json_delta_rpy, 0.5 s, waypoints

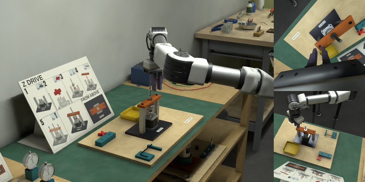R 765 -95 182, 1 -1 -100, 46 89 0, 16. Base. Camera 24 1317 761, 48 -81 -35, -86 -51 0

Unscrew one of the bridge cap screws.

{"arm": {"position": {"x": -1.2, "y": 3.8, "z": -16.5}, "rotation": {"roll": 0.1, "pitch": -0.1, "yaw": 0.0}}, "base": {"forward": -0.1, "left": 0.0, "turn_left": 0.0}}
